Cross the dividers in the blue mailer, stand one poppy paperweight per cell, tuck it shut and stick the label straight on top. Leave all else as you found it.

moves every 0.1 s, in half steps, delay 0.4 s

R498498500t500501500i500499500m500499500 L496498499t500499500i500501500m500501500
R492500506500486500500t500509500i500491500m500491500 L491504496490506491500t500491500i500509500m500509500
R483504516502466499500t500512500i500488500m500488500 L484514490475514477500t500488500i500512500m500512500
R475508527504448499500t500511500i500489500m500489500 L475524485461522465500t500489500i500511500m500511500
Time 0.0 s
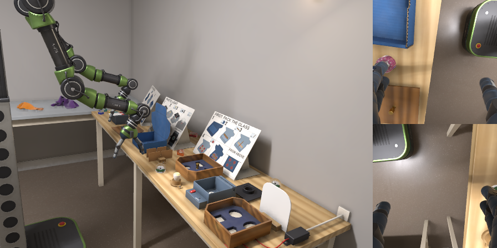C517 R436652592500600500583500555126t500425646i512574647m488574647e375565571 L401637698500600500417500445126t500575645i512426647m488426647e341550675

R470510529504440499500t500510499i500490499m500490499 L471526484455526458500t500489500i500511500m500511500
R469510531504438499500t500511500i500489500m500489500 L469524484456526456500t500489500i500511500m500511500
R471510532504438499500t500511500i500489500m500489500 L471520484458526454500t500489500i500511500m500511500
R474510530505438497500t500512500i500488500m500488500 L469516484461526453500t500489500i500511500m500511500
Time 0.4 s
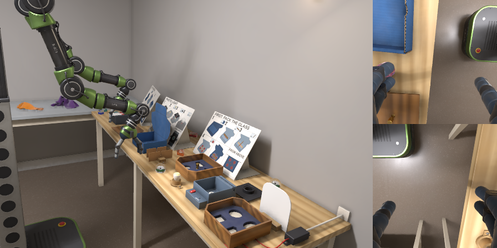C517 R435653594500600501575499566111t500435646i512563647m488563647e374565572 L400638696508599491414502449112t500565646i512436647m488436647e338552676

R474510530505438497500t500511500i500489500m500489500 L467510483463526449500t500489500i500511500m500511500
R472510530504438499500t500511500i500489500m500489500 L465504485466524446500t500489500i500511500m500511500
R472508530504438499500t500511500i500488500m500488500 L463498484471522445500t500489500i500511500m500511500
R472510530504440499500t500512500i500488500m500488500 L458494485474520442500t500489500i500512500m500512500
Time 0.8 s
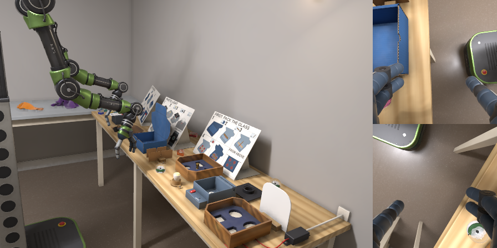C517 R429655600499600503545497589086t500448646i512551647m488551647e369567572 L395643693530587461409515462087t500553646i512449647m488449647e329557678

R472510530505440497500t500511500i500489500m500489500 L458492487478520441500t500488500i500512500m500512500
R474510530507440498500t500504499i500497499m500497499 L454490488483520438500t500497499i500503499m500503499
R472510528506438500500t500503500i500497500m500497500 L451490490485518436500t500492498i500506499m500506499
R474510528504438499500t500504499i500497499m500497499 L447490490490518435500t500497500i500502500m500502500
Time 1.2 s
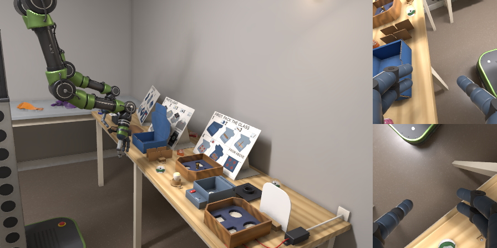C517 R425657605498600506507494600059t500461646i512537647m488537647e363568571 L390643690548563439413538470060t500539646i512462647m488462647e321560679

R472510528504438499500t500510498i500493499m500493499 L445488490494516436500t500493499i500506499m500506499
R479508524504452499500t500502500i500498500m500498500 L441490489500514436500t500501500i500500501m500500501
Rt500506499i500495499m500495499 L439492488504512435500t500501500i500501500m500501500
R495500503502490499500t500496501i500502501m500502501 L438496486509512434500t500502501i500499501m500499501
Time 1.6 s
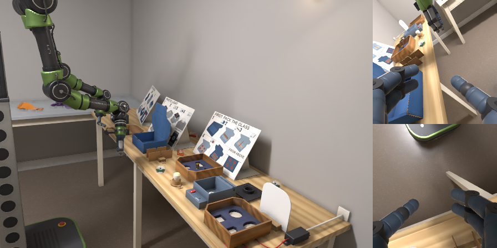C517 R420659611496600508468491594044t500469645i512530647m488530647e358569569 L382641688559534427430567474043t500530645i512470646m488470646e313562679

L436500486513510435500
L436502486514510436500
L436502486516508436500
L450502487513506450500
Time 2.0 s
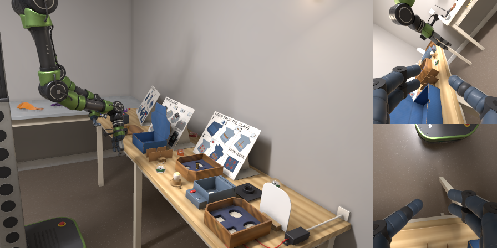C517 R416660615494599508445490583033t500475645i512525646m488525646e355569567 L370639686561506421465592480040t500529645i512472647m488472647e305565677

hold
L489500495
L497498497502500499500
hold
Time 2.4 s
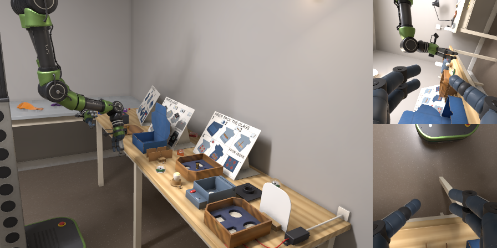C517 R416660615494599509444490582039t500471645i512528647m488528647e355569566 L360639683557492418498599489040t500529646i512472647m488472647e301566675

hold
hold
hold
hold
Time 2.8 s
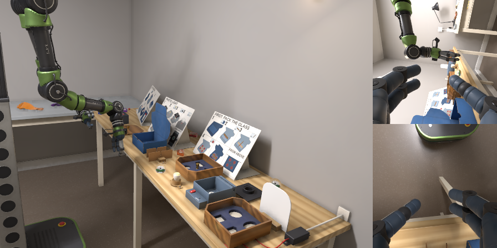C517 R417660615494599509444490582040t500471645i512528647m488528647e355569566 L358639683556490418506599492040t500529646i512472647m488472647e299566675

L499496498
hold
R499498498
hold
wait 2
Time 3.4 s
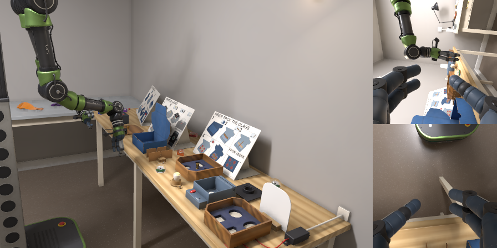C517 R417660615494599509444490582040t500471645i512528647m488528647e355569566 L357639683556490417506599492040t500529646i512472647m488472647e299566674

B503500500
B510500499
B521499498
B531498496
B539498495
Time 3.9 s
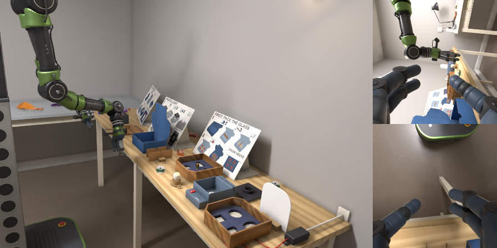C517 R416660615495599509444490582040t500471645i512528647m488528647e355569566 L357638683556490417506599492040t500529646i512472647m488472647e299567674

B545498495
B550498495
B553498494
B554498494
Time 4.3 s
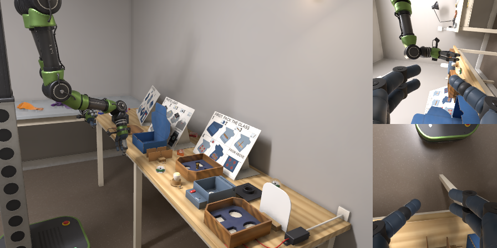C517 R423659618495599509445490583040t500471645i512528647m488528647e362569570 L364638686555490417506599492040t500529646i512472647m488472647e306566678

B552497494
B548497495
B542498495
B535499496
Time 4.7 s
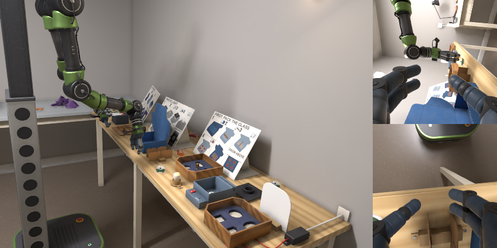C517 R443660627495599509446490584040t500471645i512528647m488528647e380569581 L385638697554490416505599492040t500529646i512472647m488472647e326566689

B526499497
B517499498
hold
hold
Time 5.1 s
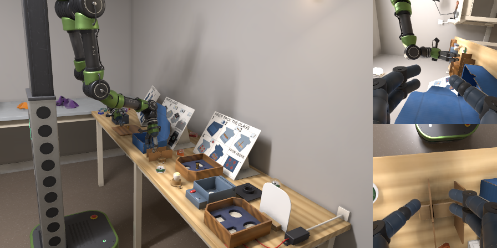C517 R464660637495599509448490585040t500471645i512528647m488528647e401569591 L408639707552490415505600491040t500529646i512472647m488472647e349567701

hold
hold
hold
hold
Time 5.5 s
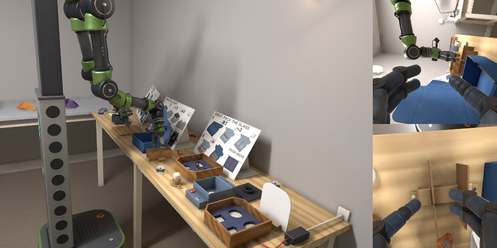C517 R469660639495599509448490585040t500471645i512528647m488528647e404569593 L413639710552490415505599491040t500529646i512472647m488472647e353567703

hold
hold
hold
hold
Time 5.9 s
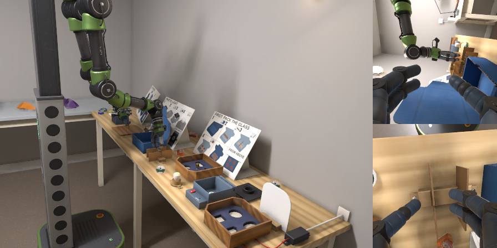C517 R468660638495599509448490585040t500471645i512528647m488528647e405569593 L412638709552490415505599492040t500529646i512472647m488472647e353566703

hold
hold
R504500501 L504500503
R505502503500502500500 L507502504
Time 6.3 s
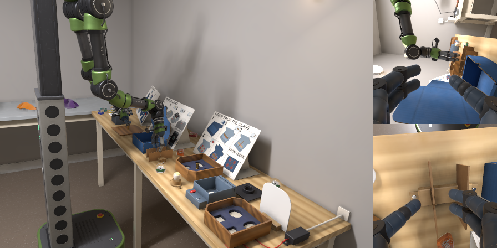C517 R469660639495599509448490585040t500471645i512528647m488528647e405569593 L413638709552490415505599491040t500529646i512472647m488472647e353567703

L505502503498502500500
hold
L500498498500500500500
L498498498
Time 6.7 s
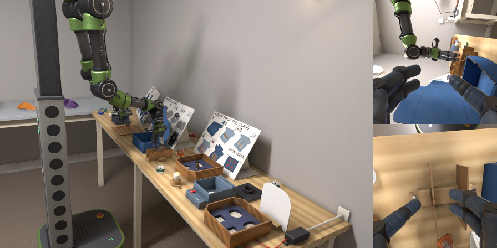C517 R469660639495599509448490585040t500471645i512528647m488528647e405569593 L413638709552490415505599491040t500529646i512472647m488472647e354566704

hold
E502499
E518492
E544482
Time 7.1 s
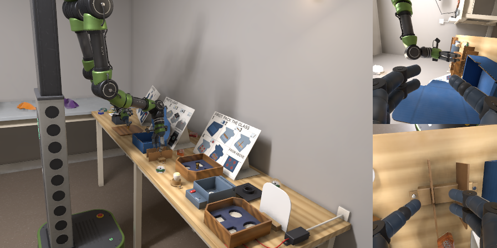C517 R469660639495599509449490585040t500471645i512528647m488528647e406569594 L414639710551489415505599491040t500529646i512472647m488472647e355566706

E567472
E571471
E553478
hold
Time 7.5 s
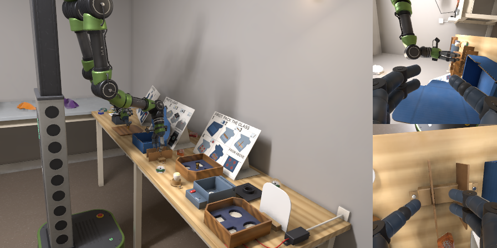C517 R469660639495599509449490585040t500471645i512528647m488528647e406569594 L414639710551490415505599491040t500529646i512472647m488472647e355566705

hold
hold
hold
hold
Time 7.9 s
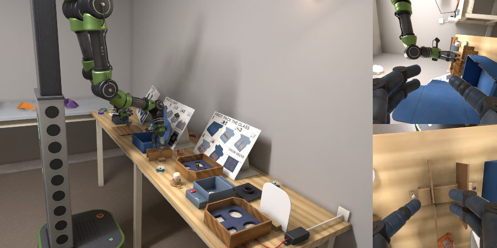C517 R469660639495599509449490585040t500471645i512528647m488528647e406569594 L414639710551489415505599491040t500529646i512472647m488472647e355566705

hold
R498514499t500502500i500497500m500497500
R498530499502500501500t500505500i500495500m500495500
R498542499i500495500m500495500
R498540499t500504500i500495500m500495500
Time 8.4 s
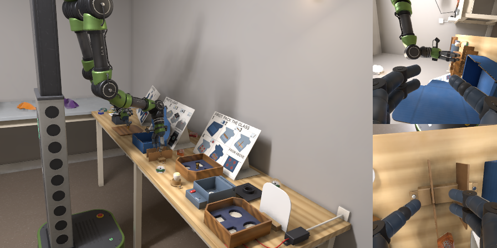C517 R469660639495599509449490585040t500471645i512528647m488528647e406569594 L414639710551489415505599491040t500529646i512472647m488472647e355566705

R498526499t500504500i500495500m500495500
Rt500504500i500495500m500495500
Rt500504500i500495500m500495500
Rt500504500i500495500m500495500
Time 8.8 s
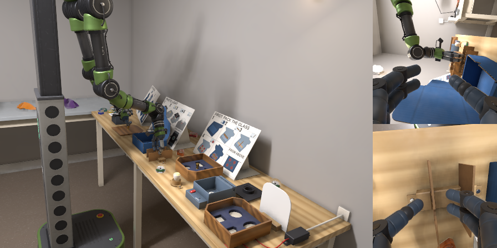C517 R469666639494599509449489585031t500475645i512524647m488524647e407569596 L414639710551490415505599491040t500529646i512472647m488472647e355566705

Rt500504500i500495500m500495500
Rt500504500i500495500m500495500
Rt500504500i500494500m500494500
Rt500504500i500494500m500494500
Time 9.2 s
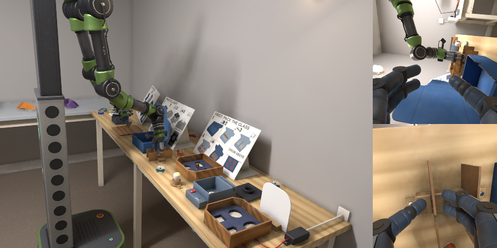C517 R469668639494599510449489585019t500480645i512517647m488517647e408568597 L414639710551490415505599491040t500529646i512472647m488472647e355566705

Rt500504500i500494500m500494500
Rt500504501i500494500m500494500
Rt500504501i500495500m500495500
Rt500505500
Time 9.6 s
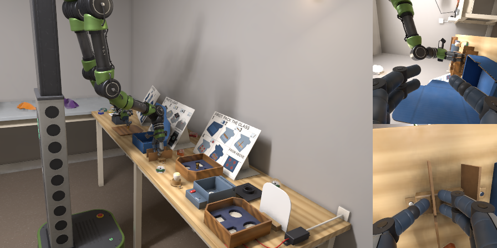C517 R469668639494599510449489585010t500485645i512512647m488512647e408569597 L414639710551489415505599491040t500529646i512472647m488472647e355566705

Rt500503499i500497499m500497499
Rt500507496i500494497m500494497
Rt500511494i500490495m500490495
R499496497t500513494i500489495m500489495
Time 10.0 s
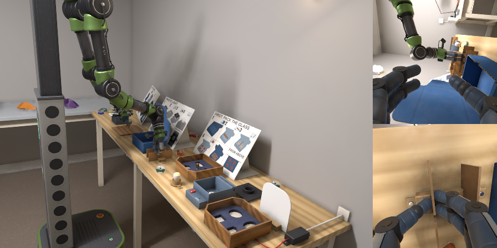C517 R469668639494599510449489585001t500488646i512506647m488506647e408568597 L414639710551489415505599491040t500529646i512472647m488472647e355566705

R499474497
R498448499
R498420499500498500500
R497406505498494499500
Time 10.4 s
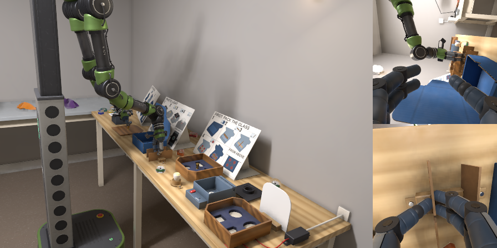C517 R469668639494599510449489585000t500490645i512505647m488505647e408569597 L414639710551489415505599491040t500529646i512472647m488472647e355566705

R488414523497478498500
R480436546498460496500
R474464564496446495500
R470484573496440495500
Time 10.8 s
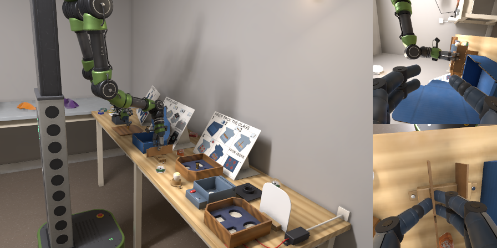C517 R469658639495599509448489585000t500490645i512505647m488505647e405569594 L414639710551489415505599491040t500529646i512472647m488472647e355566705

R469494575495438492500
R469498572497438493500
R471500569498438496500
R472500567498438499500
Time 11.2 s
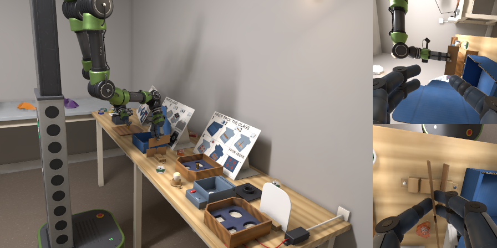C517 R465647650495600505425493566000t500490645i512505647m488505647e403569592 L414639710551489415505599491040t500529646i512472647m488472647e355566705

R474500566500438500500
R477502566499438502500
R478504564500438504500
R479502562501438505500
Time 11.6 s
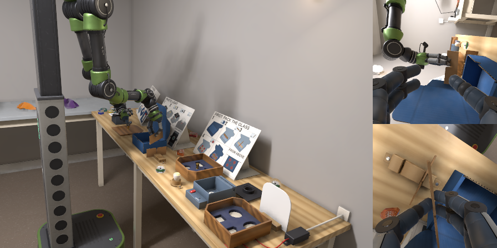C517 R460647661497600501407497537000t500490645i512505647m488505647e403569594 L414639710551489415505599491040t500529646i512472647m488472647e355566705

R480502560500438507500
R480502558502438508500
R481502559502438508500
R482502554502442508500
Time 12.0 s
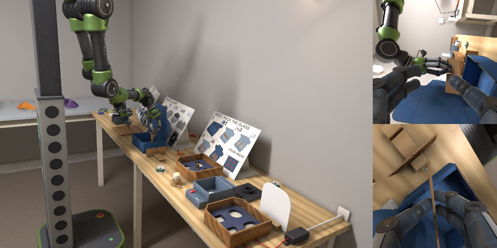C517 R456648674496600498400496498000t500490645i512505647m488505647e404569598 L414639710551489415505599491040t500529646i512472647m488472647e355566705

R487502537501460505500
hold
R499498502
hold
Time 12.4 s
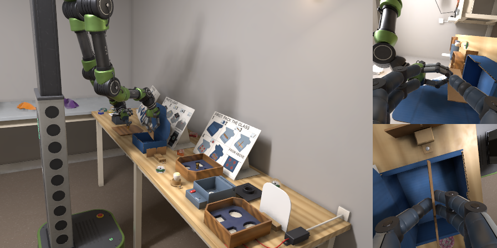C517 R452649685492600496409491460000t500490645i512505647m488505647e406568603 L414639710551489415505599491040t500529646i512472647m488472647e355566705

R499498497
R499504497
R498526499
R497550498
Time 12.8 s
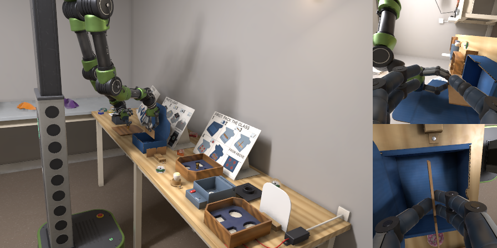C517 R451649688491599495415489448000t500490645i512505647m488505647e407567606 L414639710551489415505599491040t500529646i512472647m488472647e355566705

R497566498
R498568496
R499560497500500500500
R499550497 L499498497
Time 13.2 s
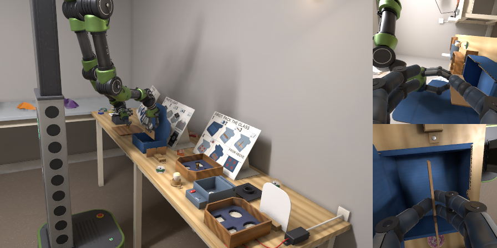C517 R451652688490599495415489449000t500490645i512505647m488505647e408567607 L414639710551489415505599491040t500529646i512472647m488472647e355566705

R499538497
R498528496
R499516497
hold
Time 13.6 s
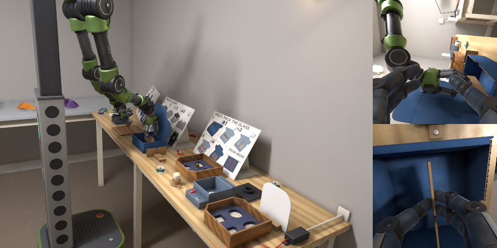C517 R451664688490599494415489449000t500490645i512505647m488505647e410566612 L414639710551490415505599491040t500529646i512472647m488472647e355566705

R499500497
hold
hold
Rt500506498i500495498m500495498
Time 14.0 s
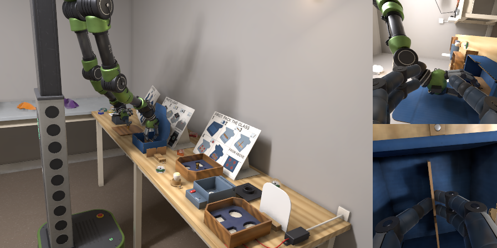C517 R451669688490599495415489449000t500490645i512505647m488505647e411564615 L414639710551489415505599491040t500529646i512472647m488472647e355566705

Rt500501500i500499500m500499500
Rt500499500i500502500m500502500
Rt500497500i500503500m500503500
Rt500496499i500504499m500504499
Rt500492500i500509500m500509500
Rt500495500i500508500m500508500
Rt500498500
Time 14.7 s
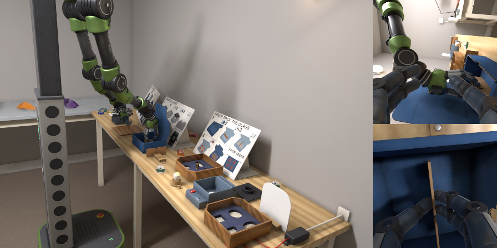C517 R451668688490599495415489449001t500489646i512507647m488507647e411564615 L414639710551489415505599491040t500529646i512472647m488472647e355566705

hold
hold
hold
hold
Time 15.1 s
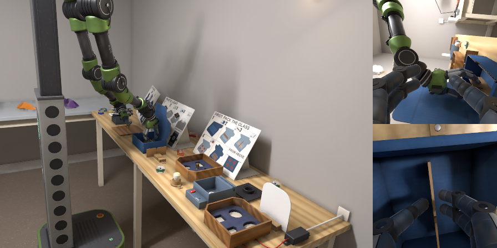C517 R451669688490599495415489449016t500482645i512515647m488515647e412564615 L414639710551489415505599491040t500529646i512472647m488472647e355566705

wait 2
R499472497t500492500i500508500m500508500
R499446497500502500500
R500426488500512500500
R502424478500526500500
R505446464500544500500
R509474454498556499500
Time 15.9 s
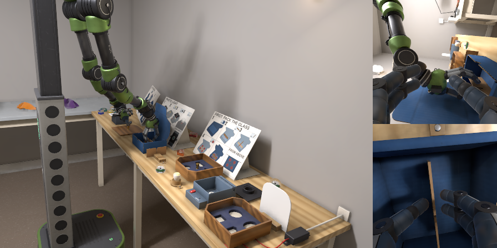C517 R451667688490599495415489449019t500481645i512517647m488517647e411565615 L414639710551489415505599491040t500529646i512472647m488472647e355566705

R512496449498564499500
R512500449498566499500
R510502448498566499500
R507500449500564500500
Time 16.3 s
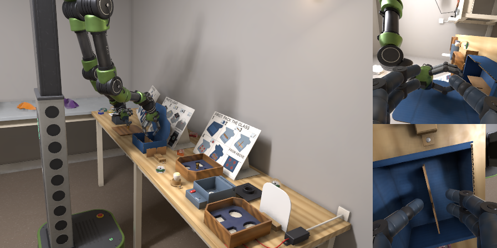C517 R451655685490599496408489461032t500475645i512524647m488524647e408567606 L414639710551489415505599491040t500529646i512472647m488472647e355566705

R508500447500564500500
R508502447498566499500
R509504445498566499500
R512504444498566499500
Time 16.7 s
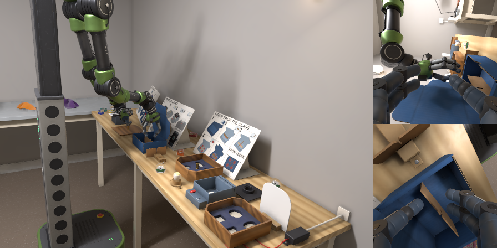C517 R453654676489599500401489501032t500475645i512524647m488524647e406568603 L414639710551489415505599491040t500529646i512472647m488472647e355566705

R514508441500564500500
R517514440500564500500
R516518438499564502500
R517518440497560501500
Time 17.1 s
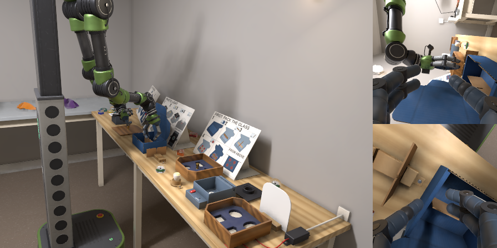C517 R456655666491599505412490546032t500475645i512524647m488524647e406568599 L414639710551489415505599491040t500529646i512472647m488472647e355566705

R511512458498542499500
hold
hold
hold
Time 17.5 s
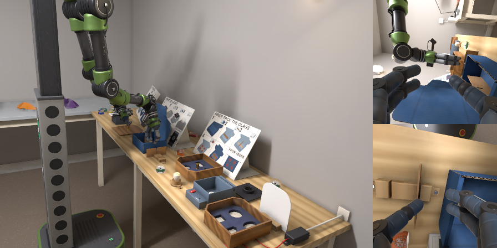C517 R458657656493599508434489574032t500475645i512524647m488524647e406569598 L414639710551489415505599491040t500529646i512472647m488472647e355566705

hold
R500516500t500504500i500495500m500494500
R500536500502500501500
R500548500t500504500i500495500
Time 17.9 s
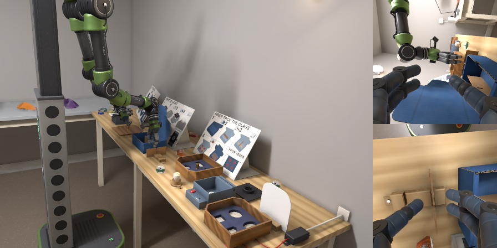C517 R460659651495599509449490585032t500475645i512524647m488524647e406569597 L414639710551490415505599491040t500529646i512472647m488472647e355566705

R501546498t500504500i500494500m500494500
R500530500500500500500t500504500i500494500m500494500
Rt500504500i500494500m500494500
Rt500504501i500494500m500494500
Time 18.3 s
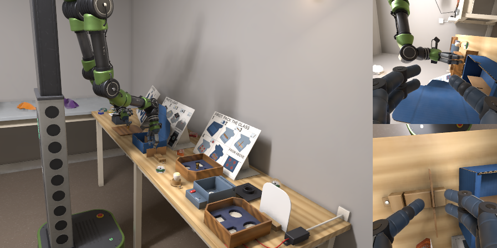C517 R460662652495599509448490585026t500477645i512521647m488520647e407568598 L414639710551489415505599491040t500529646i512472647m488472647e355566705

Rt500504501i500494500m500494500
Rt500505500i500494500m500494500
Rt500506500i500494500m500494500
Rt500506500i500495500
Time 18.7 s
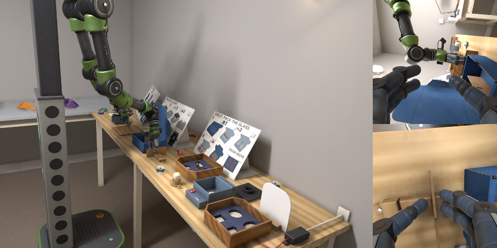C517 R460668652494599509449489585014t500482645i512514647m488513647e409568601 L414639710551490415505599491040t500529646i512472647m488472647e355566705

Rt500506500
Rt500503498i500497498m500497498
Rt500507496i500493496m500492496
Rt500512493i500489494m500489494
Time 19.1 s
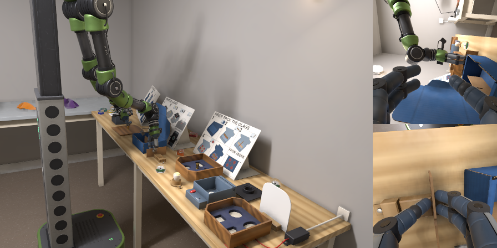C517 R460668652494599509448489585003t500487646i512508647m488507647e409568601 L414639710551489415505599491040t500529646i512472647m488472647e355566705

R499494497 L499498497
R499474497 L502498492
R499448497m500490496 L506498485
R498420499i500491496 L507498481
